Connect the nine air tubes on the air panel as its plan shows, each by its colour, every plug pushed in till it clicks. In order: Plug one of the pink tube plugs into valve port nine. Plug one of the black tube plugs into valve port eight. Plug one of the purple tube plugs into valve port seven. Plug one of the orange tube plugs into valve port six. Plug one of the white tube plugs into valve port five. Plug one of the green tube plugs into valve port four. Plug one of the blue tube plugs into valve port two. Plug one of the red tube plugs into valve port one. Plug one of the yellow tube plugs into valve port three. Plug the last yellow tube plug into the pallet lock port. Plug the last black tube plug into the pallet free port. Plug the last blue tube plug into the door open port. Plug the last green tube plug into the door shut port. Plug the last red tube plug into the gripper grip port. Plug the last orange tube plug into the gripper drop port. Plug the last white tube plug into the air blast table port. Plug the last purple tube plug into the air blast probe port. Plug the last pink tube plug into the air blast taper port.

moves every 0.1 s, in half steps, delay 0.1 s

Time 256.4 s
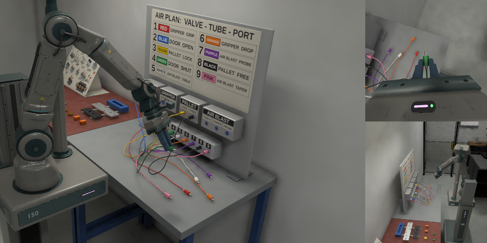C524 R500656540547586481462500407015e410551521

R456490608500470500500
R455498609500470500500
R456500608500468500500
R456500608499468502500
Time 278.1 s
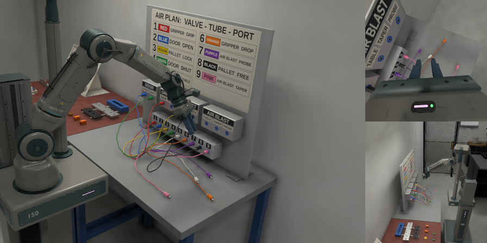C524 R526658575546587482463500407026e435566539

R547538419500540500500
R543548424500540500500
R541556430498540499500
R538564433498540499500
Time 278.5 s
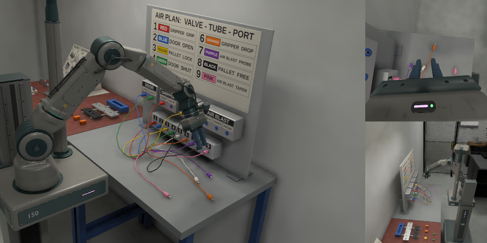C524 R535666559539587470438500421026e443571539

R533576442500540500500
R527584448500538500500
R524592455500532500500
R521594463501524498500
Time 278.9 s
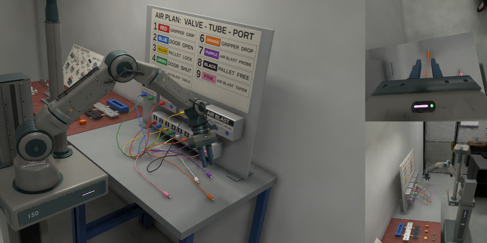C524 R541682547529587460419500441026e453582542

R516584472501516498500
R512568477
R508550484
R506534489
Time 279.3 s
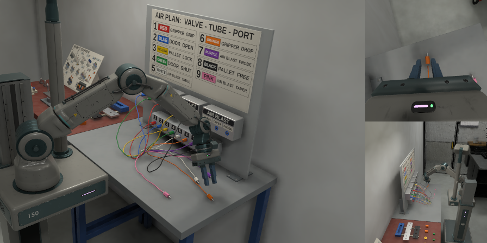C524 R545698541525587457414500449026e461594544

R504516495500500500500
hold
R500500500
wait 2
R498508499
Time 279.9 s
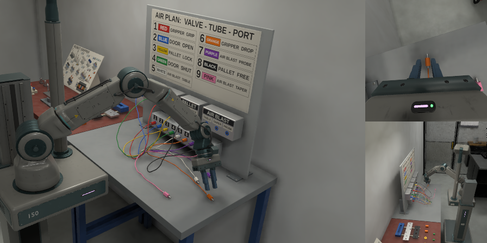C524 R545702540525587457414500449026e463597544

R496520499500502500500
R494532500
R496536501498502499500
R498532499498502499500
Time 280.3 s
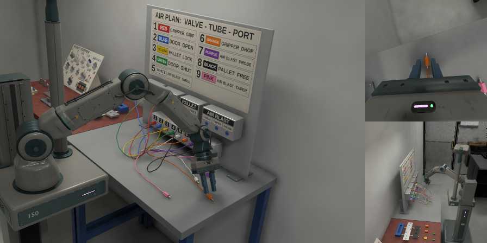C524 R545706540525587457413500450026e464599545

R500524500
R500514500
R498510499
R500506500
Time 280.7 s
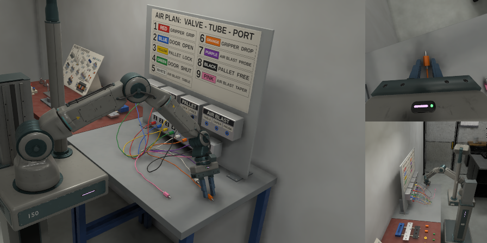C524 R544711540525586456413500451026e465602546

R500506500
hold
hold
hold
R500504500500500500474
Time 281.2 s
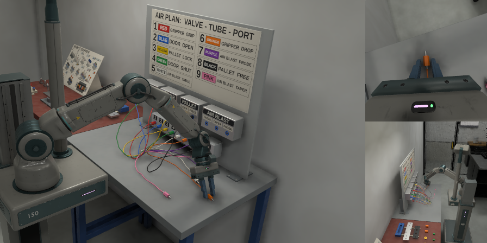C524 R545711540525586456413500451026e465603547

hold
R499502497
hold
hold
hold
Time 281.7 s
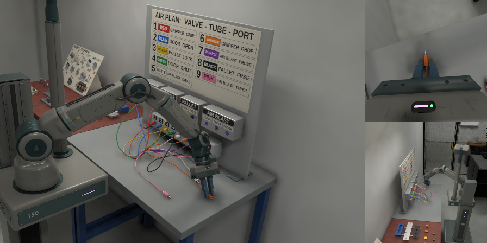C524 R544711540525586456413500451015e465603547

R497484503
R492464506
R487432512500496500500
R483410517500492500500
R482392521500484500500e457422477
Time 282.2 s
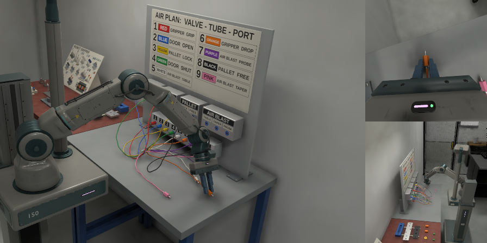C524 R543705541525586456413500450015e462598546

R481388523500474500500e451418470
R481392523500466500500
R480400527499462502500
R478408533499460502500
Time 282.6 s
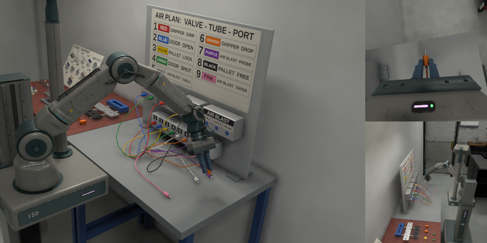C524 R540683546533586461423501436015e453582542

R472414537499460502500
R462422548500460500500
R456430559500460500500
R449442567500458500500
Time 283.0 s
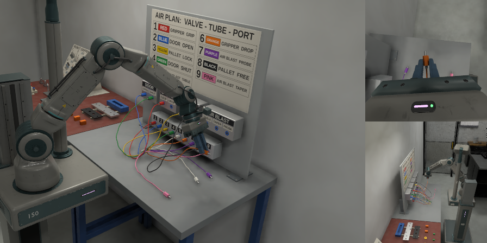C524 R534665554542586472444500417015e441569536

R445454572499458502500
R439470576501460503500
R438482580502460501500
R438492582500460500500
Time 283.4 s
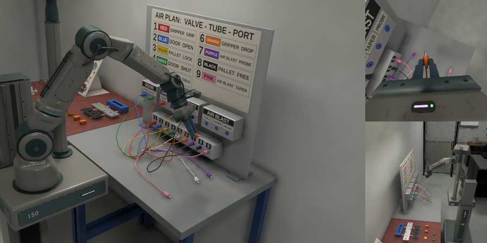C524 R524655569548587485470500405015e431562534

R436496581500458500500
R435500583499458502500
R436500581500460500500
R435500583500460500500
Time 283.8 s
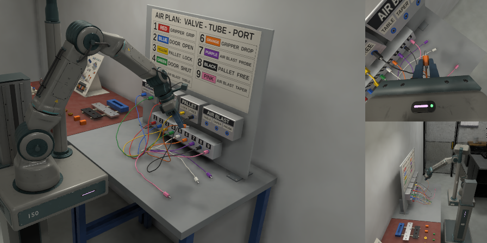C524 R511654585550586499499500400015e425559534

R433500583500458500500
R433500583499458502500
R434502581501460503500
R435502583502460501500
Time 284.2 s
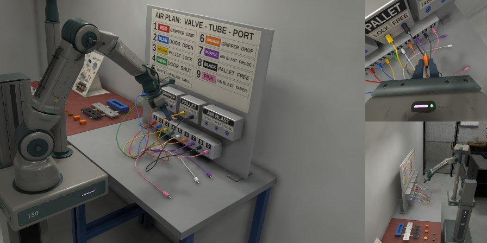C524 R498654602549586513527499404015e422558535

R436502586500458500500
R441504592500458500500
R451508597500462500500
R482516593500470500500
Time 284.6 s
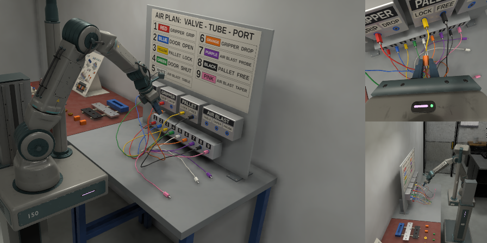C524 R485654620543587526553499415015e422559538

R513520585500476500500
R538520566502486501500
R544516549502494501500
R535508533
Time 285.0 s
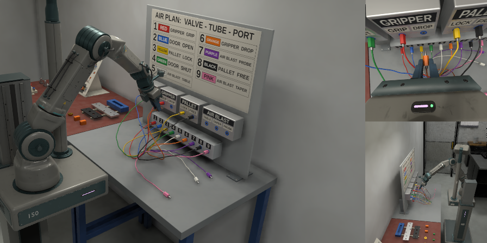C524 R486658637537587533567499426015e431567546

R524502523
R513498511
hold
hold
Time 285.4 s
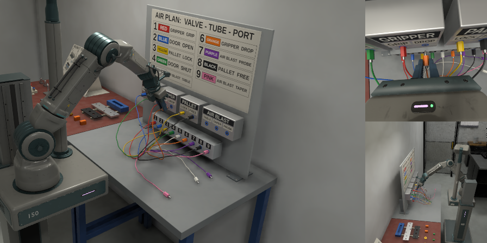C524 R491659642537587533567500426015e436571549

hold
hold
R502498501
R505496504
R509496505500498500500
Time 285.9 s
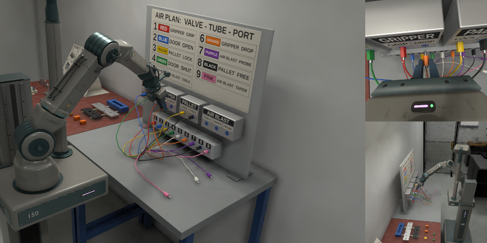C524 R492659642537587534567500426015e436571549

R508500507
R508500507
R507500509
R508500507
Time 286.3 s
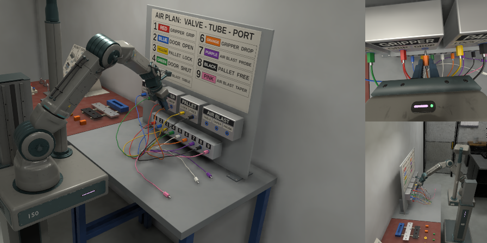C524 R493659644537587534568500427015e437573550

R508500507
R508498507
R507500509
R509500510
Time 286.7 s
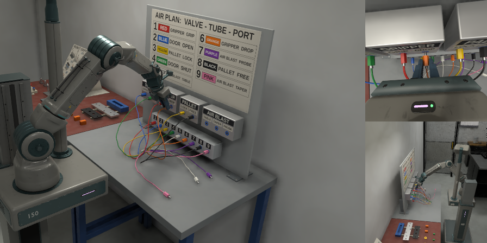C524 R495659645537587534568500427015e438574551

R511500512
R511500510
R512500513
R514500515
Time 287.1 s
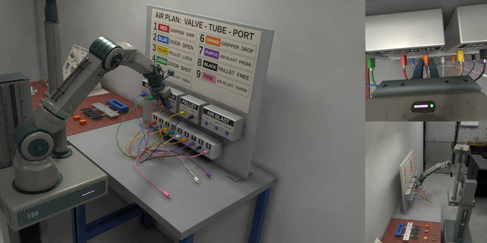C524 R496658646536587533568500426015e439576552

R517500517
R514500513
R512500513
hold
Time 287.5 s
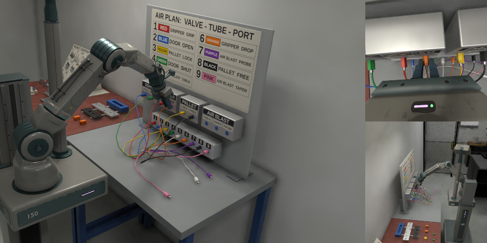C524 R497659647536587533568500426015e440577553

hold
R504500506
R498500499
R497500497
hold
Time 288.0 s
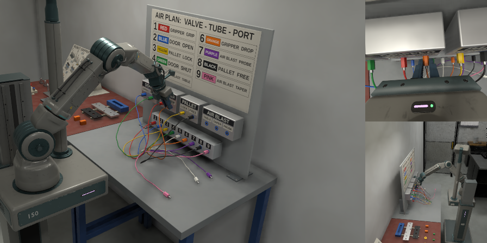C524 R497659647537587533568500426015e440576552

hold
R498498499500500500500
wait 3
R498498499500500500511
hold
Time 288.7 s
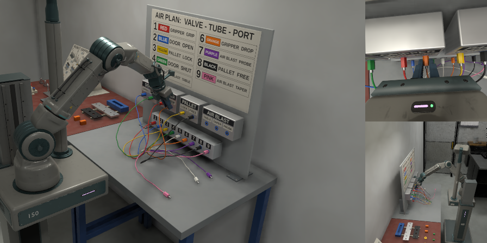C524 R497659647537586534568500426015e439576552

hold
R501500498
hold
hold
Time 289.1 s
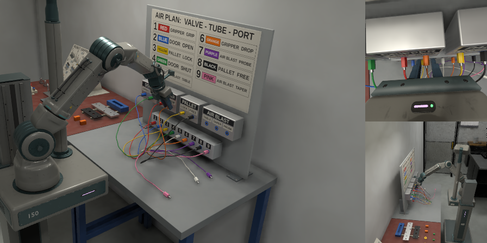C524 R497658647537586534568500426026e439575552

hold
R491488490500500500507
R482472479500502500500
R480456455500506500500
R486452436500512500500
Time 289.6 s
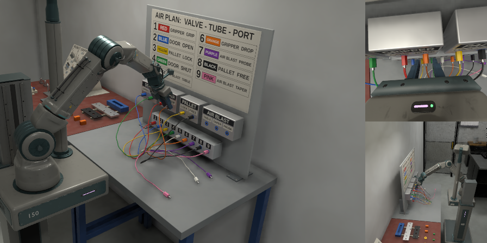C524 R495656645537586534567500426033e437573550

R509468420500524500500
R529488417500534500500
R545506420499538502500
R548510428499540502500
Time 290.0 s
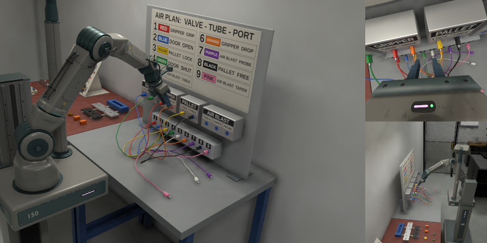C524 R496650630542586528556500417033e431565543

R548512430500540500500
R545512431500540500500
R546514429500540500500
R548514430498540499500
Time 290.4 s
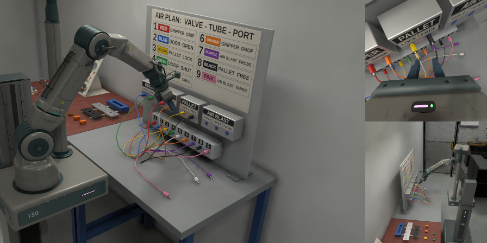C524 R505652616547587516531500405033e430564542

R545516431498540499500
R545516431500540500500
R543520430500540500500
R543526432500540500500
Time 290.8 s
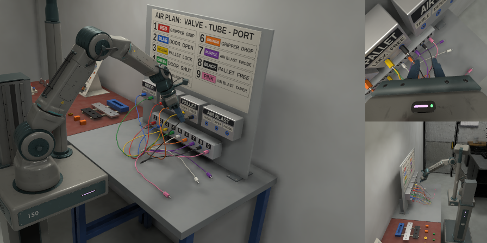C524 R514655602550587502503500400033e431565542

R541532438500540500500
R538538439501540498500
R536546440498540499500
R532550445498540499500
